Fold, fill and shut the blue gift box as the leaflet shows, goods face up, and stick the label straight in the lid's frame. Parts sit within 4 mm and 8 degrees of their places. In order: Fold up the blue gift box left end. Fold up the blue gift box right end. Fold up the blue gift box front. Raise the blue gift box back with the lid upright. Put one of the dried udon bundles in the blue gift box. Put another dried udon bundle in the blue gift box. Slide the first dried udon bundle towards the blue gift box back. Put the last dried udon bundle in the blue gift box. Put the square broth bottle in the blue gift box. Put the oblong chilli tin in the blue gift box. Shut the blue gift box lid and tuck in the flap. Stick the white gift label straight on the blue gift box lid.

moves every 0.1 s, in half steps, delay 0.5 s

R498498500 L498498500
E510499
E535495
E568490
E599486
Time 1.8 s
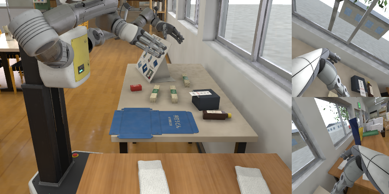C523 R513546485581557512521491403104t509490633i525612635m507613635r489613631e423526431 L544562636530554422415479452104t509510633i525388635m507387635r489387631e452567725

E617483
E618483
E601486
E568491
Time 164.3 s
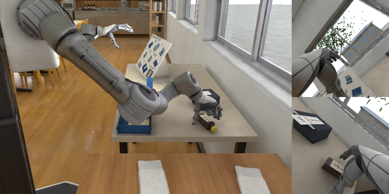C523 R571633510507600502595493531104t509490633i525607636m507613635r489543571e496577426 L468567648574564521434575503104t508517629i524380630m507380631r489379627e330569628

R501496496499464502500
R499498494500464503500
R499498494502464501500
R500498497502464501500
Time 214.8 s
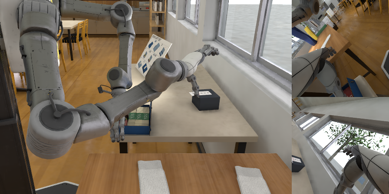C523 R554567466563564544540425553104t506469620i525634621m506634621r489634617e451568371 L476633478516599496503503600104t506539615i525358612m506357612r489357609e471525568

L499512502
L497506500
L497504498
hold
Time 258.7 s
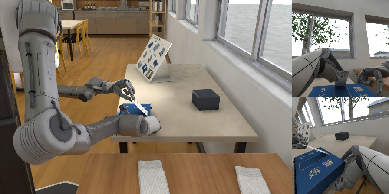C523 R500635488473571565588490547050t511506634i516596636m507548580r490544571e446574374 L486612518561548437429568483000t518455634i518445635m507452567r489453560e356613569

L492516501
L493516500
Rm500500501 L494514501
L496508502
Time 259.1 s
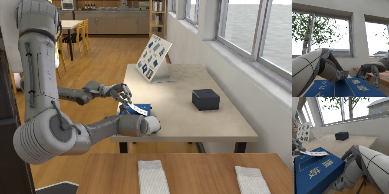C523 R500635488473571565588490547050t511506634i516596636m507548580r490544571e446574374 L482617518561547437429568483000t518455634i518445635m507452567r489453560e351612568

L497502500
hold
hold
hold
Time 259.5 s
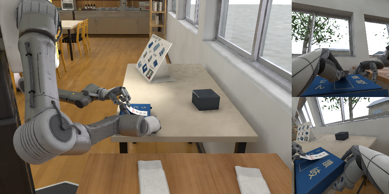C523 R500635488473571565588490547049t511506634i516596636m507547580r490544571e446574374 L481621518561547436429568483000t518455634i518445635m507452567r489453560e350612567

L497504500
Rm500501500 L496508502
L496510502
L497510500
L497508500
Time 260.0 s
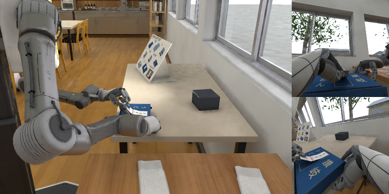C523 R500635488473571565588490547049t511506634i516596636m507547581r490544571e446574374 L481622518561548436429568483000t518455634i518445635m507452567r489453560e350612567

L497504500
hold
L499500502
Rm500499499
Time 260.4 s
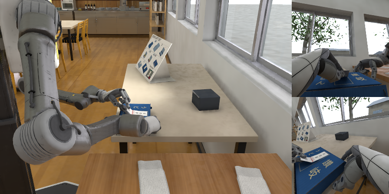C523 R500635488473571565588490547050t511506634i516596636m507547581r490544571e446574374 L481624518561547436429568483000t518455634i518445635m507452567r489453560e349612566

hold
hold
R507484497499496502500
R516468494495490504500m500500501
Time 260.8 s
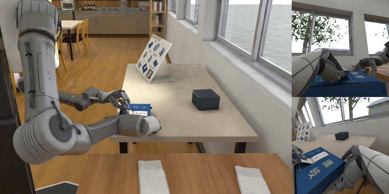C523 R500635488473571565588490547050t511506634i516596636m507548580r490544571e446574374 L480625518561547436429568483000t518455634i518445635m507452567r489453560e349612566

R516450499491482509500
R507442507490474510500
R492452529487472511500
R480470549487474511500
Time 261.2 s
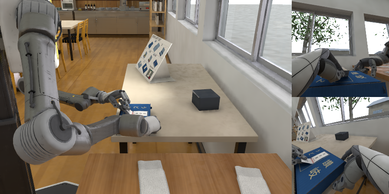C523 R500634488473571565588490547049t511506634i516596636m507547580r490544571e446574374 L480625518561547436429568483000t518455634i518445635m507452567r489453560e349612566

R469484569489476509500
R466492576490476507500
R470502567492480504500
R476512552495486504500
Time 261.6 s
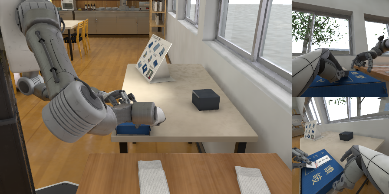C523 R502625488460573555580498560049t511506634i516596636m507547580r490544571e465557372 L481625518561548436429568483000t518455634i518445635m507452567r489453560e349612566

R484518530
R491516513
R495512504
R497508500
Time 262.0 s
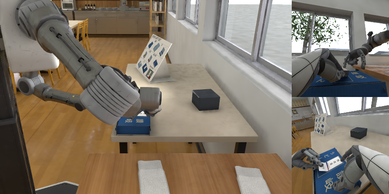C523 R496622502447574542568508573049t511506634i516596636m507547580r490544571e482552381 L481625518561548436429568483000t518455634i518445635m507452567r489453560e349612566

hold
Ri499501500
R494494501i498501500
R489484502
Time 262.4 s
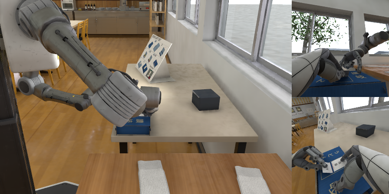C523 R493626507444573538565510575049t511506634i517596636m507547580r490544571e486557388 L481625518561548436429568483000t518455634i518445635m507452567r489453560e349612566

R474484502
R462490502
R464500502
R474506502i501499500
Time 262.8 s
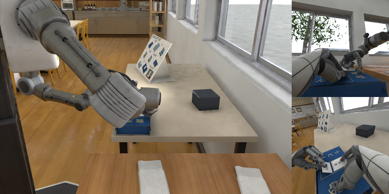C523 R493626507444573539565509575049t511506634i517596636m507547580r490544571e486557388 L481625518561548436429568483000t518455634i518445635m507452567r489453560e349612566

R486512502
R492514501
hold
R496504499i499501500
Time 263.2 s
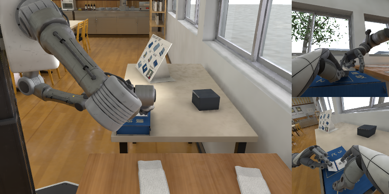C523 R487624507444574538565510575050t511506634i516597636m507547580r490544571e483559386 L481625518561548436429568483000t518455634i518445635m507452567r489453560e349612566

hold
R497504500
Ri498500500
hold
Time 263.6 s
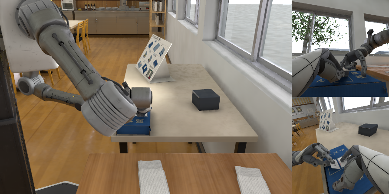C523 R485626507444573539565510575049t511506634i517596636m507547580r490544571e481562386 L481625518561548436429568483000t518455634i518445635m507452567r489453560e349612566

hold
Lt503482493i503518492
Ri497501499 Lt500499500i500501500
Lt500501500i500499500
hold
R497504500 Lt500501499i500500499
Lt500500499i499496500
Lt500503499i499491500m500500501
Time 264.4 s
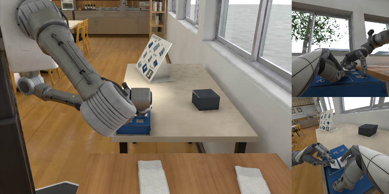C523 R485626507445573539565509575049t511506634i517596636m507547580r490544571e480562385 L481625518561548436429568483000t518455634i519445635m507452567r489453560e349612566

Lt499506500i498485499m500501506r500502505
Ri497501500 Lt499508500m500502508r500501505
Lt499507501i499494500m500501508r500501506
Lt499505500i500500501m499499504r501501506
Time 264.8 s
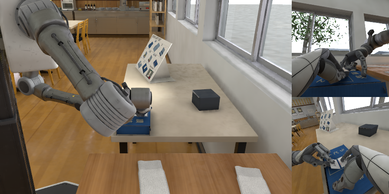C523 R485626508444573539565509576049t511506634i516596635m507547580r490544571e480562386 L480625518561548436429568483000t517459634i519446635m507452567r489453560e349612566

L497500500t499504501m499499504
L493500500i500502500r500502504
L488498499r500501502
L483494500m500500502
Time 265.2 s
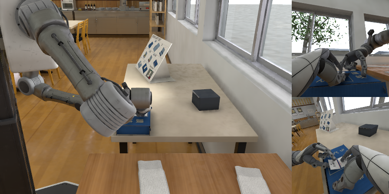C523 R485626508444573539565509576049t511506634i516596635m507547580r490544571e480562386 L481625518561547436429568483006t516465634i517432634m507453574r489455565e349612566

L476492500
L471492499
Ri497505500 L470488501
Ri497506500 L464480502t500501500
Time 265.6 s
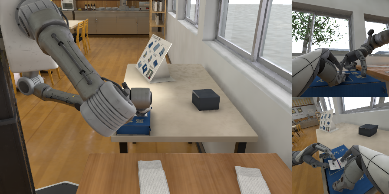C523 R485626508444573539565509576049t511506634i516596635m507547580r490544571e480562386 L480625518561548437429568483005t516465634i517434635m506453579r489456570e349612566

Ri497507500 L454470502t501497500
L458460504503500500500t501496500
Ri497507499 L466452513510500497500
Ri497508498 L486444537520498492500
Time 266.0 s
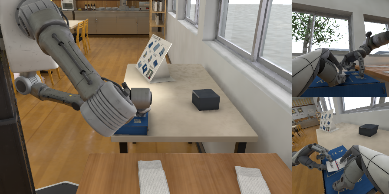C523 R485626508444573539565509576048t511506634i517593636m507547580r490544571e480562386 L476624518561548437429568483009t515469635i517434635m507453580r489457571e346611566

Ri496508498 L510442569532496489500t500499500
Ri496509498 L527446597541494487500
L536452616542492488500
L537460624540490489500
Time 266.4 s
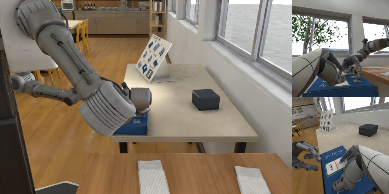C523 R485626507444573539565509576048t511506634i517593636m507547580r490544571e480562385 L468617519561549438429569484006t516466635i517434635m507453580r489457571e337609567

L535464627537486489500
Ri497508499 L532468628536484491500
Ri497509499 L528468627533482491500
L522468628530480492500
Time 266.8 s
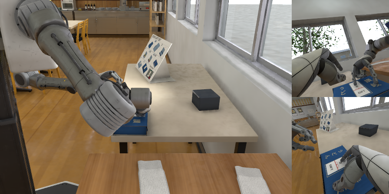C523 R485626507444573539565509576049t511506634i516595635m507547580r490544571e480562386 L471606535567558454435576501005t516465635i517434635m507453580r489457571e338606581

L514466630529476491500
L505464631523474492500
L495460629517472493500e484484513
Ri497508498 L484454626513472492500e479484512
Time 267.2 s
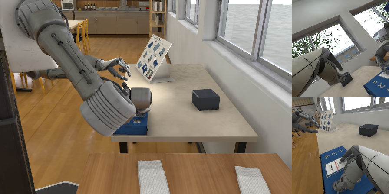C523 R485626508444573539565509576049t511506634i516595635m507547580r490544571e480562385 L479598564574563477439578516005t516465635i517434635m507453580r489457571e344600600

L474450624507474493500e474480513
L468448622502478497500e471470524
L463444621497480500500e467454536
L464446614493484503500e468440546
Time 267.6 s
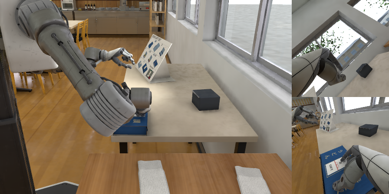C523 R485626507444573539565509576049t511506634i516596636m507547580r490544571e480562385 L482590593580561502440578521005t516465635i517434635m507453580r489457571e343595609

L465452605494488505500
L473460591494490505500
Ri497507499 L480466574493494507500
L487478550494496508500
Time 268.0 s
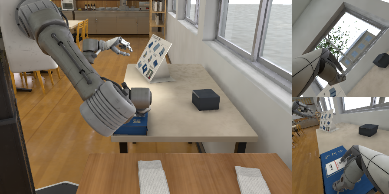C523 R485626508444573539565509576050t511506634i516596635m507547580r490544571e480562385 L476579621580558518440579514005t516465635i517434635m507453580r489457571e337589614

L493490524
Ri498507500 L497496508
hold
hold
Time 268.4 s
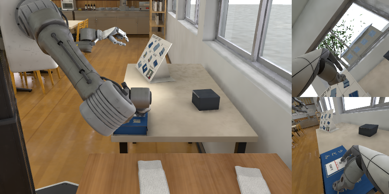C523 R485626508444573539565509576050t511506634i516596635m507547580r490544571e480562385 L470569642576561521437577506005t516465635i517434635m507453580r489457571e331574625

Ri498508499
hold
hold
hold
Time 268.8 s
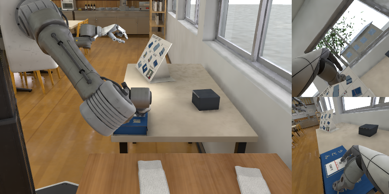C523 R485626508444573539565509576049t511506634i516596636m507547580r490544571e480562385 L468567647574564520434575503005t516465635i517434635m507453580r489457571e329566630

hold
L500500497
Ri497508498
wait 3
R498494499
R496486499
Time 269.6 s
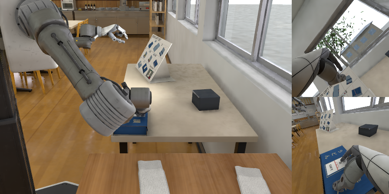C523 R485626508445574539565509576049t511506634i516596636m507547580r490544571e480562385 L468567647574564521434575503005t516465635i517434635m507453580r489457571e329566629

R480484501i500502500
R460488498i502495501
R446494496i502493501
R446498496
R461504497i501497500
R477510498
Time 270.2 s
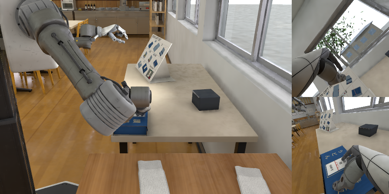C523 R485625508444574538565510575053t511506634i514603634m507547580r490544571e480562385 L468567647574564521434575503005t516465635i517434635m507453580r489457571e329566629

R487514501
R493516500
R497510498
hold
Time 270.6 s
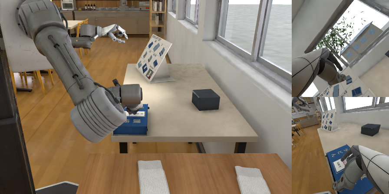C523 R475623507444574538565510575050t511506634i516597635m507547580r490544571e474566383 L468567647574564521434575503005t516465635i517434635m507453580r489457571e329566629

R498500499
R498492499
R499476494i499500501
R498458489
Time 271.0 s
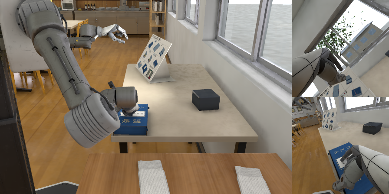C523 R472626508444573538565510575049t511506634i517595635m507547580r490544571e471569383 L468567647574564521434575503005t516465635i517434635m507453580r489457571e329566629

R498446482
R497446480e518450481
R498462486e515462486
R499482494
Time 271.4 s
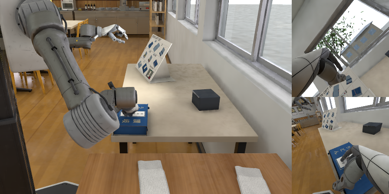C523 R472626507444574538565510575049t511506634i517596635m507547580r490544571e471569383 L468567647574564521434575503005t516465635i517434635m507453580r489457571e329566629

hold
hold
hold
hold
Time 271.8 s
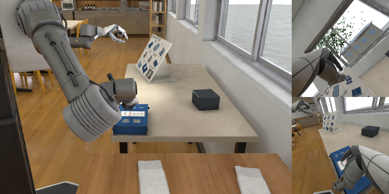C523 R471616504444574538565510575049t511506634i516596636m507547580r490544571e473561379 L468567647574564521434575503005t516465635i517434635m507453580r489457571e329566629

R500500497
R501500496
R501500496
hold
hold
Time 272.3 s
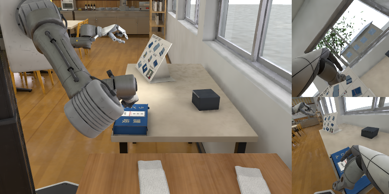C523 R471613504444574538565510575049t511506634i516596636m507547580r490544571e474559378 L468567647574564521434575503005t516465635i517434635m507453580r489457571e329566629

R508484499513500495500 Lt500502500i500498500
R524470497528502488500 Lt499505500i499495500
R549474496538504480500 Lt498508499i499492500
R574484496542506471500 Lt498510499i499489500
R602492491538510461500 Lt498511499i500489500
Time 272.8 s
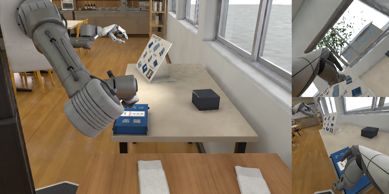C523 R472614503444573538565510575049t511506634i516596636m507547580r490544571e474559378 L468567647574564521434575503005t516465635i517434635m507453580r489457571e329566629

R619492484530516450500 Lt498511500i500489500
R623484472518520444500 Lt498511500i500489500
R618472458504526442500 L497498498
R610454448496530443500
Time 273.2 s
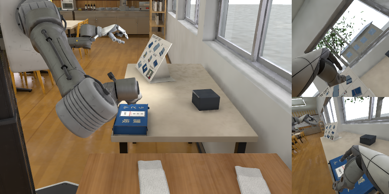C523 R478609504450570551566492575049t511506634i516596636m507547580r490544571e470557375 L468567647574564521434575503012t515469634i516430635m507453581r489457571e329566629

R600442441490532444500
R592430435487532449500
R585422432485532455500
R580418432486530458500
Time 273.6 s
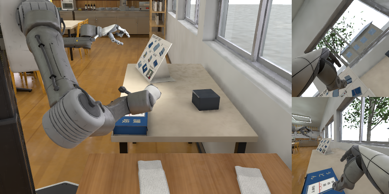C523 R503607501480569569563455563049t511506634i516596636m507547580r490544571e462564374 L469567647574564521434575503032t513483634i516416635m507453581r489457571e329566630

R575418433487526464500
R568420435489520470500
R559426441491516474500
R549438451494512481500
